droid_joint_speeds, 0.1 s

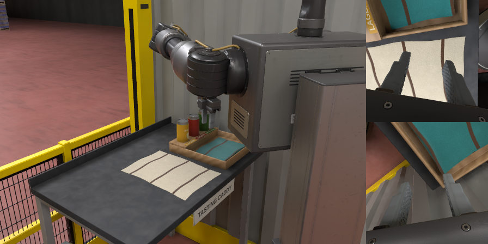R joints 95 5 -116 68 -66 10 -132, 624 -101 1003, 8 -1 -100, 95 29 8, 45. L joints 97 9 -115 86 -65 5 93, 566 96 1006, 7 0 -100, -96 -28 -7, 45. Torso joints 858. Base. Camera -733 515 1537, 91 -22 -36, -23 -97 0

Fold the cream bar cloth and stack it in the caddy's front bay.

[0.07, 0.00, 0.08, 0.00, -0.15, 0.17, 0.14, 0.59, 0.09, 0.01, 0.00, -0.11, -0.11, 0.26, -0.26, 0.59, -0.002, 0.000, 0.000, 0.00]
